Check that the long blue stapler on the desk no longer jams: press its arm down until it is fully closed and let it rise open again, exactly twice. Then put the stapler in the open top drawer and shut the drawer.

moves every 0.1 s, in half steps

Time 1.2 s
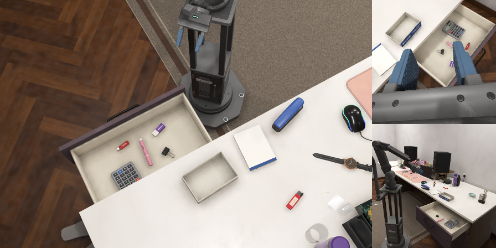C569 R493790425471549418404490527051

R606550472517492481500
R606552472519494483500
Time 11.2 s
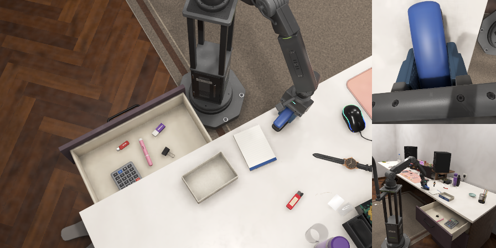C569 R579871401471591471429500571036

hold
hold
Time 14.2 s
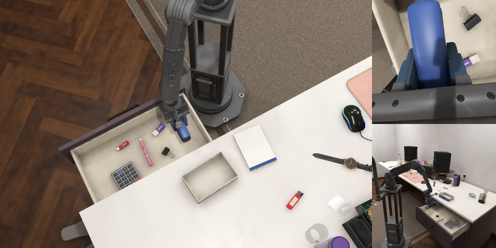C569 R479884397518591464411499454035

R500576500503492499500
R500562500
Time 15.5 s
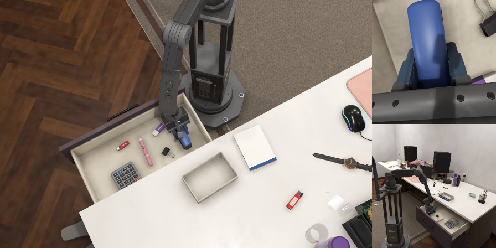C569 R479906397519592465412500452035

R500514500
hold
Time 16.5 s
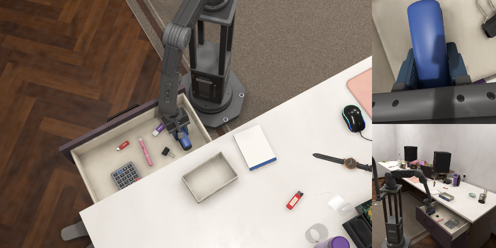C569 R479908397518592464412499452038

hold
hold
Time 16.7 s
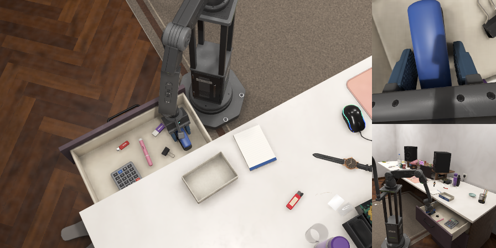C569 R479908397519592464412499452056

hold
hold
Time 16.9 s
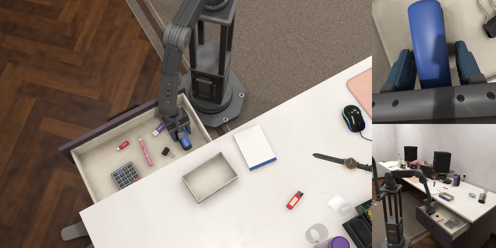C569 R479908397519592464412499452056

R500488500
R500468500
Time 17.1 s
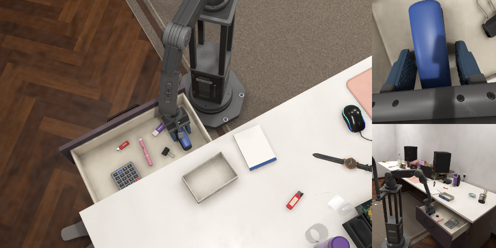C569 R479907397519592464412499452056

R500442500
R500420500498498499500
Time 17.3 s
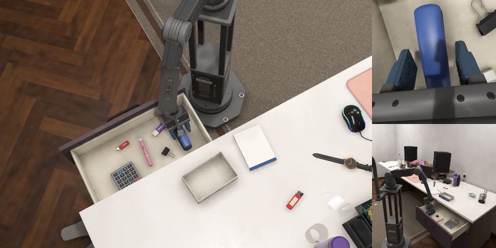C569 R479900397519591464412499452056

R498404506496494501500
R493398514491490501500
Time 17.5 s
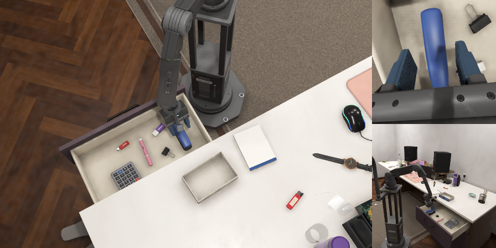C569 R479889398519591462414498450056

R483404530489490500500
R472418549489492500500
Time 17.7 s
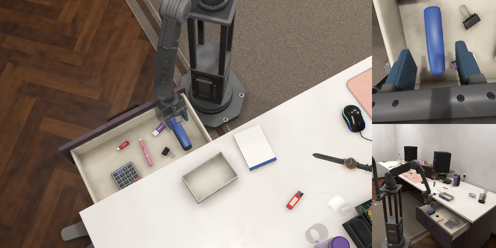C569 R477879401520589459415495447056

R461438567492496497500
R452462581497502497500
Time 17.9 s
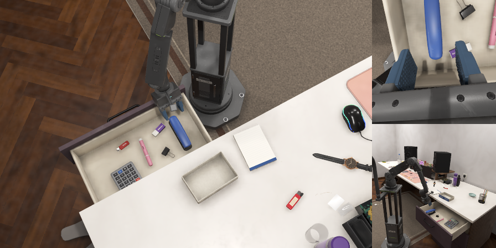C569 R472873409522588457416495446056

R448484588499508496500
R448496592500512494500
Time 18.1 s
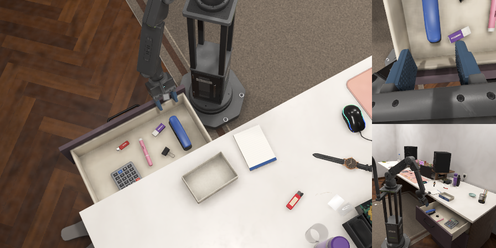C569 R467872418521587456414496449056

R446502591498516493500
R446506591498516495500
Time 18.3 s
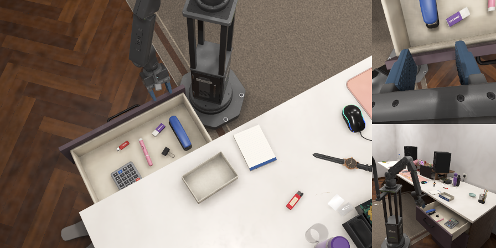C569 R461872428521586454411498455056

R452520583496514494500
R460544566494508494500
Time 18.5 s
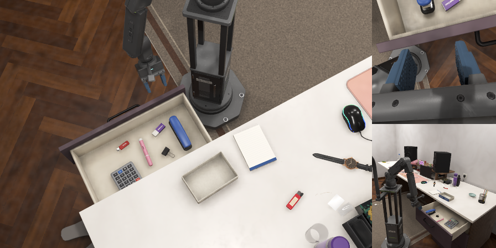C569 R456875436521585452409499459056

R475566542494500494500
R490580516495492496500
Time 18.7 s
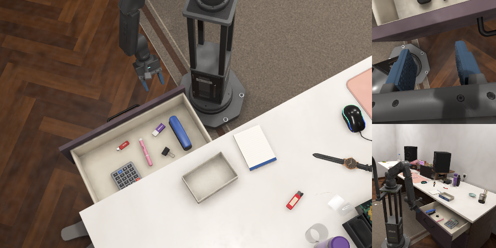C569 R454883440523583450409500458056

R501574496494488498500
R505558491496490499500
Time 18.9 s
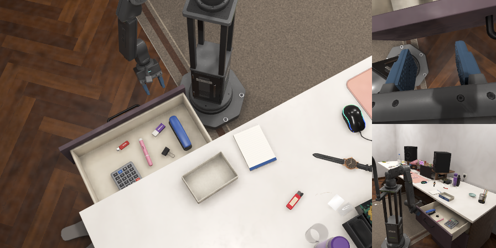C569 R454890439526582449411500454056

R505536493498494499500
R504516495
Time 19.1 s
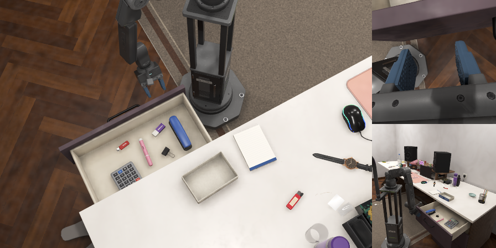C569 R455893438527582450412500452056

hold
hold
hold
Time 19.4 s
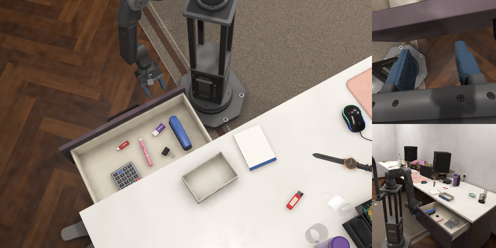C569 R455893438527582449412500452056

R504500489
R511500476498500499500
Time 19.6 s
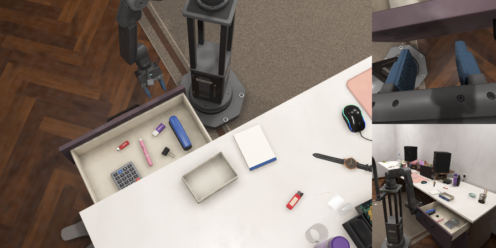C569 R455893437527582449412500452056

R516500467
R517500464498498499500
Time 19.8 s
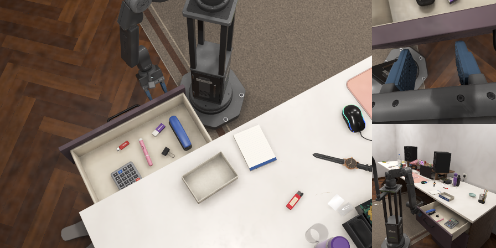C569 R457893434527581449412499452056

R522502455496498499500
R531502441495498496500
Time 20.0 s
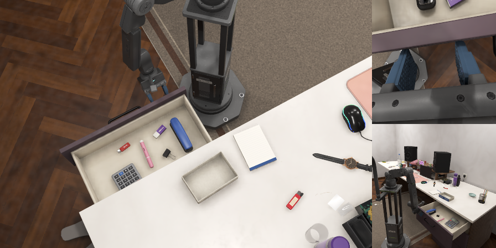C569 R459893430528581448412499452056

R539502425491500495500
R545502414489500494500
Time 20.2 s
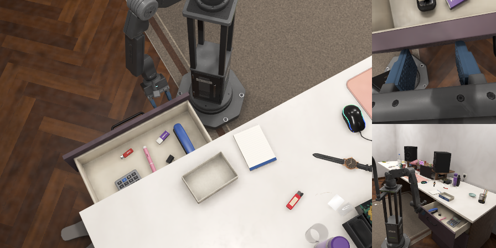C569 R463894423529579446412500452056

R548502411487498493500
R548500411487500493500
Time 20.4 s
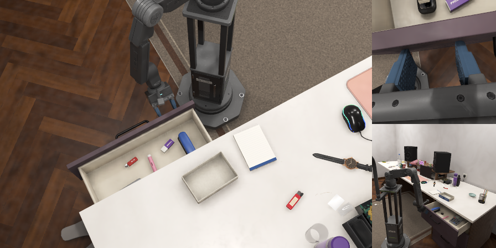C569 R468894413531576443413500451056

R548500411487500493500
R549500409487500493500
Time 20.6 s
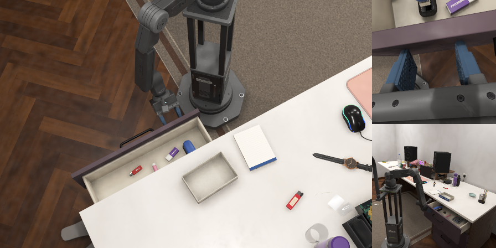C569 R473894404533573440412500452056

R549500409487500493500
R548500411489500496500
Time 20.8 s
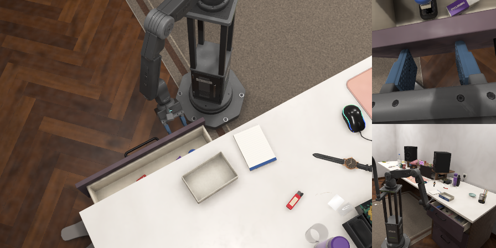C569 R478894395535569437412500452056

R548502411489498496500
R548500413487498493500
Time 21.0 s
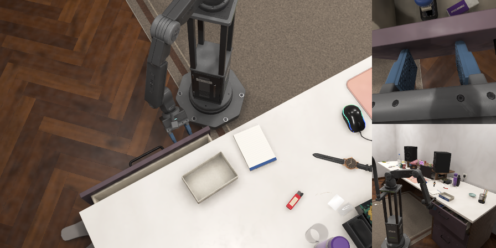C569 R483894386536566434412499452056

R543500422489500494500
R535500436491500495500
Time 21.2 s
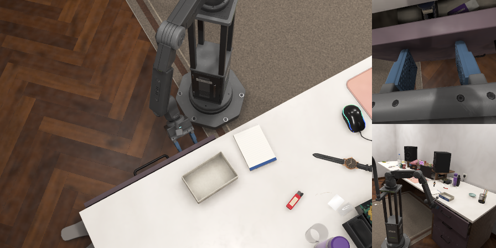C569 R488894377537563432413499452056

R526500450
R520500462496500499500
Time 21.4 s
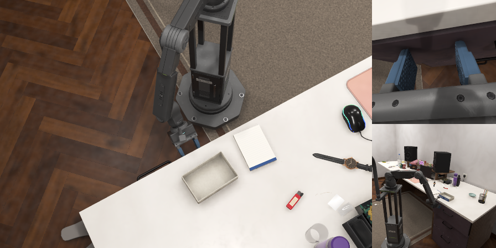C569 R491894372538561430413500452056

R515500469
R513500475
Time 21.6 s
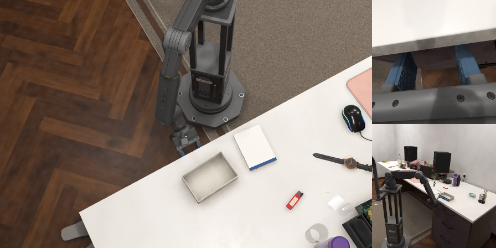C569 R493894368538560430412499452056

R507500486
hold
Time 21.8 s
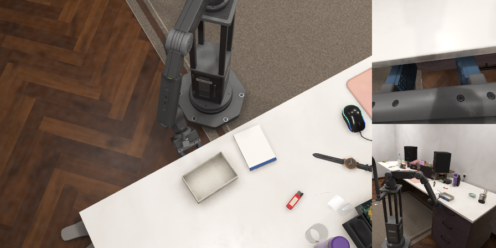C569 R494894367538560430412499452056

R501500498
hold
hold
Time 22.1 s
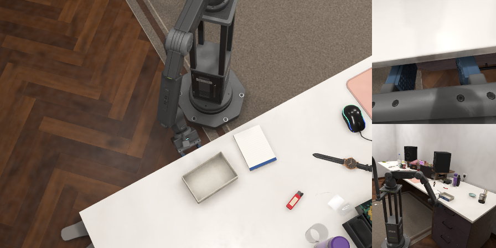C569 R494894367538560430412499452056

R489500519506500502538
R476498543512500502500
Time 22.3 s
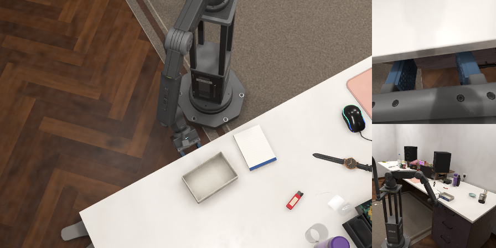C569 R492894369538562431412500452056

R463486570516502502500
R456470582520502503500
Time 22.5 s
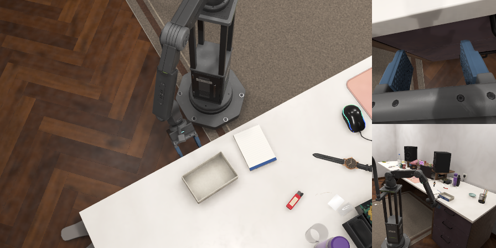C569 R488892377537566435412502453073

R457448580519500507500
R462430571514498507500
